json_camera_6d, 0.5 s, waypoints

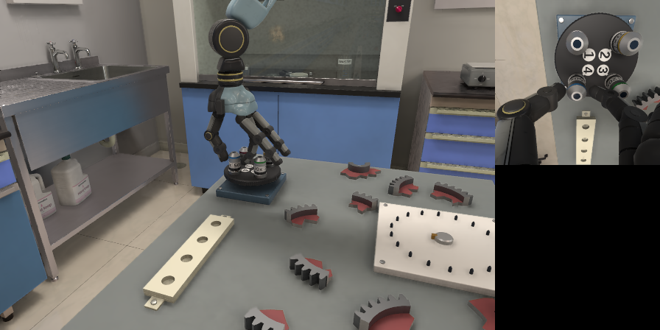R -33 -26 885, 4 92 39, 92 13 -38, 35, tips 0 -31 176, 30 125 157, 0 28 178, -30 125 157. Camera 428, -3 -92 -39
{"arm": {"position": [-0.033, -0.026, 0.885], "rotation": [0.401, -0.371, 0.838, 0.915, 0.127, -0.382], "gripper": 0.035, "thumb": [0.000, -0.031, 0.176], "index": [0.030, 0.125, 0.157], "middle": [0.000, 0.028, 0.178], "ring": [-0.030, 0.125, 0.157]}}

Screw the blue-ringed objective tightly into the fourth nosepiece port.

{"arm": {"position": [-0.033, -0.025, 0.885], "rotation": [0.139, -0.393, 0.909, 0.990, 0.029, -0.139], "gripper": 0.035, "thumb": [0.000, -0.030, 0.176], "index": [0.030, 0.125, 0.156], "middle": [0.000, 0.028, 0.178], "ring": [-0.030, 0.125, 0.156]}}
